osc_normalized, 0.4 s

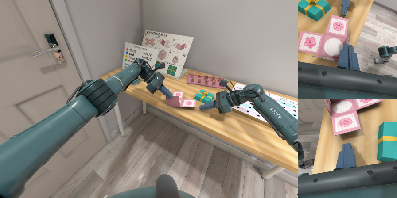R 592 -208 23, 22 71 -67, 96 -29 0, 0. L 607 -37 74, -19 -77 -62, -97 25 -2, 0. Base. Camera 114 10 453, 76 9 -64, 12 -99 0

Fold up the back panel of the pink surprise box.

[0.040, 0.203, 0.032, 0.000, 0.000, 0.000, 0.99, 0.000, 0.000, 0.000, 0.000, 0.000, 0.000, 1.00, 0.000, 0.000, 0.000]
